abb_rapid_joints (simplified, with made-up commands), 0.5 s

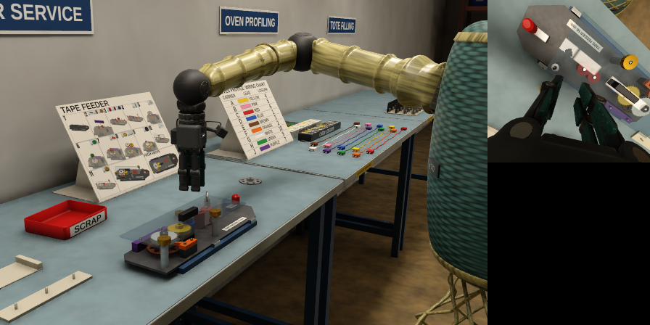R joints 104 50 72 109 96 81 65, 709 -218 120, 0 0 -100, 14 99 0, 32. Torso joints 617. Base. Camera 550 985 488, 3 -97 -25, -100 -3 2
MoveAbsJ [104.3,50.0,72.5,109.4,96.3,81.0,65.5], v10, fine, tool0;
g_MoveTo 31.8;
Set_torso [617.2];
Set_base [0.0,0.0,0.0];

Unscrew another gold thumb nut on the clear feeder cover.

MoveAbsJ [106.4,45.8,71.5,115.0,97.4,79.3,123.3], v200, fine, tool0;
Set_torso [616.0];
Set_base [0.1,0.0,0.0];
